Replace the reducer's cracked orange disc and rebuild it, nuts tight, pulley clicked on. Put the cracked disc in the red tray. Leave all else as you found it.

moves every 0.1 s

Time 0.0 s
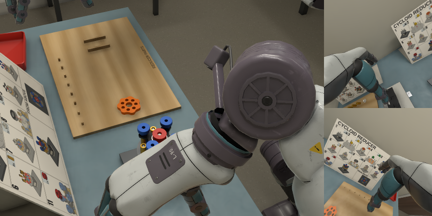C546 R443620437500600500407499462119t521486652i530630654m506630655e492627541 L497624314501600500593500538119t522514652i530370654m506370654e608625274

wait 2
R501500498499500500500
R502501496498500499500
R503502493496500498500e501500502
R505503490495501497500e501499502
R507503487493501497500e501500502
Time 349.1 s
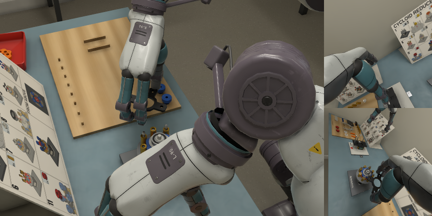C546 R492646396500600500463500407077t522509653i534608655m508606654e491581532 L497624314501600500593499538119t522514652i530370654m506370654e608626274

R520507454
R512515472
R504517489
R500513500
hold
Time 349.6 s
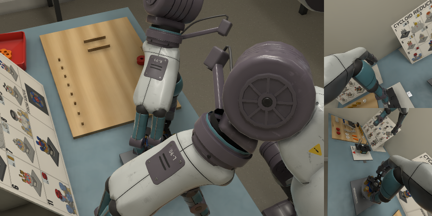C546 R499652380500600499463499407077t522509653i534608655m508606654e486582517 L497624314501600500593499538119t522514652i530370654m506370654e608626274

R500500501500500501500
hold
hold
R499502502495499495500
R498504503490498491500
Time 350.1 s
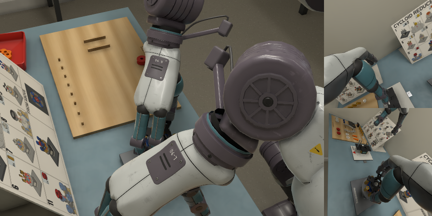C546 R500652380502600497464498407077t522509653i534608655m508606654e486583519 L497624314501600500593500538119t522514652i530370654m506370654e608626274

R497504504492498493500
R499503502e501505509
R501503499
Rt499514499i498493500m502493499
R500502500
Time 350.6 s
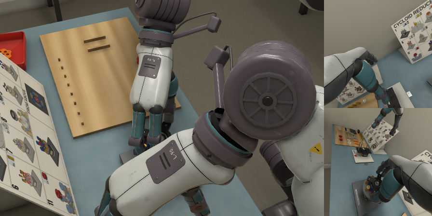C546 R499654381508599490465494407077t522509654i534607655m508606654e487588524 L497624314501600500593500538119t522514652i530370654m506370654e608626274

hold
hold
hold
R500501500500501501500
R500502500500502502500
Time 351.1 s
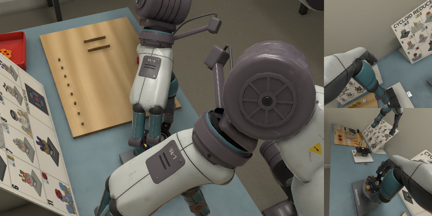C546 R499654381507599490464493407077t522509653i534607655m509606654e486588524 L497624314501600500593500538119t522514652i530370654m506370654e608626274

hold
R500502500
R500503500
hold
R499503500
